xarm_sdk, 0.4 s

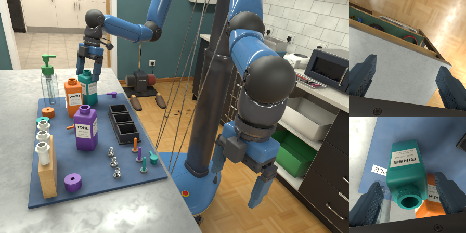R 550 -87 140, 23 11 -97, -42 91 1, 82. L 491 680 187, 0 0 -100, 0 100 0, 94. Base. Camera 830 881 532, -54 -68 -50, -82 57 12
right.set_servo_cartesian([549.6, -86.7, 139.7, 179.7, 14.6, -155.5])
right.set_gripper_position(741)
left.set_servo_cartesian([491.1, 680.1, 187.2, 180.0, -0.1, -180.0])
left.set_gripper_position(850)
base.move(0.0, 0.0, 0.0)

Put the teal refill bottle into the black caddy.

right.set_servo_cartesian([549.6, -85.6, 134.4, 179.7, 14.7, -155.5])
right.set_gripper_position(452)
left.set_servo_cartesian([491.0, 680.3, 187.1, 180.0, 0.0, -180.0])
